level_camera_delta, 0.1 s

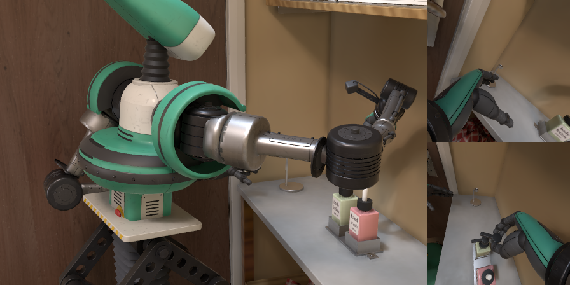R 360 424 1308, -32 94 11, 29 -1 96, 19, tips 15 29 124, 24 62 126, 6 63 125, -10 42 56, -22 41 51. L 102 545 1516, 92 30 -26, -31 14 -94, 96, tips 15 12 123, 21 -106 124, 4 -106 125, -13 -107 122, -28 -104 102. Base. Camera 652, -1 28 96, 100 3 0

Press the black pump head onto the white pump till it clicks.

R503513461500481501486t502514496i499492498m500494498r500500500l500500500 L500500500i500500500m500500500 B500500500
